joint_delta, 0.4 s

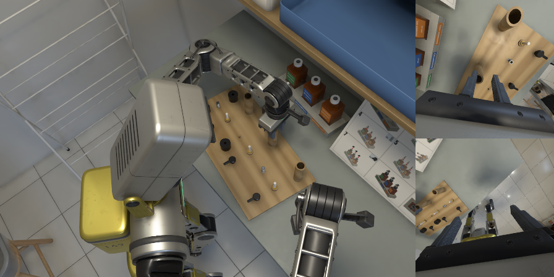R joints 128 38 -99 104 -58 97 -114, 379 -138 1209, 0 0 -100, 0 -100 0, 110. L joints 60 57 -60 117 77 -101 2, 392 244 986, 1 1 -100, -79 -61 -1, 32. Torso joints 470. Base. Camera 242 -325 2049, -6 48 -88, 98 -12 -13

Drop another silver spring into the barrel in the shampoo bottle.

L445431407577407543503500
